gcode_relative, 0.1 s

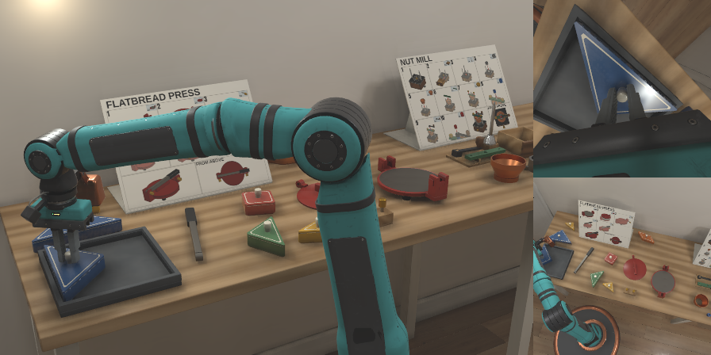R 45 650 925, 0 0 -100, -14 99 0, 17. Base. Camera -957 -107 1593, 88 29 -39, 30 -95 -2

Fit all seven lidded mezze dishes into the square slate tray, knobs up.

G91 G1 X-0.1 Y0.0 Z-0.5 A0.0 B0.0 C0.0 S0.7
